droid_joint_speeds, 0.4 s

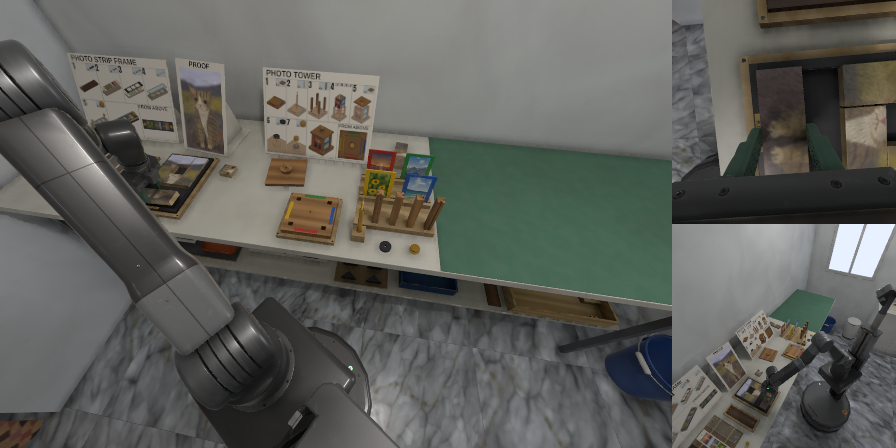R joints 6 52 66 12 50 -44, 701 -98 57, 23 14 -96, 52 -86 0, 48. Torso joints 464. Camera -120 -57 647, 38 -45 -80, -77 -64 0

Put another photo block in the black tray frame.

[0.01, 0.04, 0.00, 0.03, -0.05, -0.03, 0.64, 0.000]
